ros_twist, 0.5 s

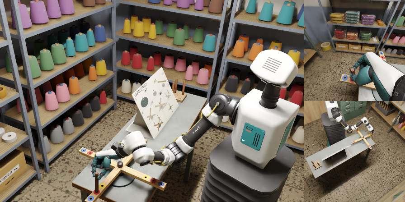R 559 -424 163, 55 8 -83, 12 -99 -1, 2, tips 14 33 123, 16 57 125, 6 45 63, -10 43 56, -22 42 51. Base. Camera 1056 258 1044, -66 -54 -52, -66 75 6

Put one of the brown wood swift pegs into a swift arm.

twist: {linear: {x: 0.003, y: -0.009, z: 0.000}, angular: {x: 0.00, y: 0.00, z: 0.00}}
gripper: {position: 0.006}
thumb: {thumb_x: -0.009, thumb_y: -0.067, thumb_z: 0.028}
index: {index_x: -0.011, index_y: 0.065, index_z: 0.031}
middle: {middle_x: 0.000, middle_y: 0.000, middle_z: 0.000}
ring: {ring_x: 0.000, ring_y: 0.000, ring_z: 0.000}
little: {little_x: 0.000, little_y: 0.000, little_z: 0.000}
cmd_vel: {linear: {x: 0.000, y: 0.000}, angular: {z: 0.000}}
